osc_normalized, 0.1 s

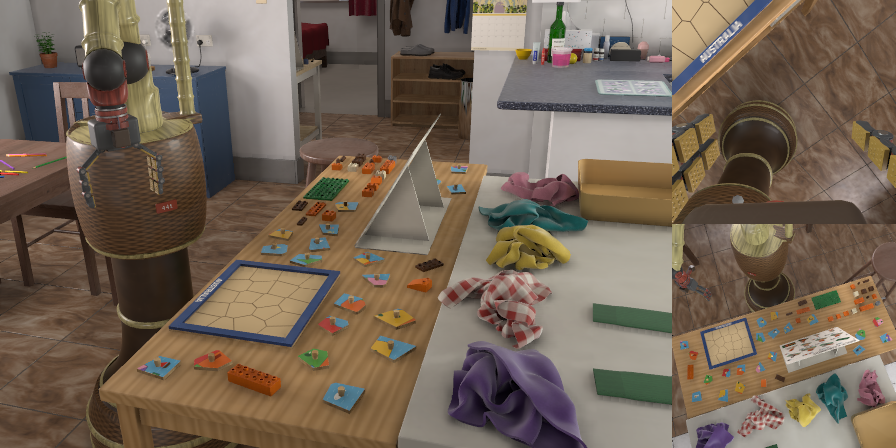R 498 -201 235, 0 0 -100, 0 -100 0, 132. Base. Camera 1874 -626 725, -75 54 -38, 59 81 -3

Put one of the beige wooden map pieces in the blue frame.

[-0.001, 0.002, 0.002, 0.001, 0.001, 0.000, -0.39, 0.000, 0.000, 0.000]
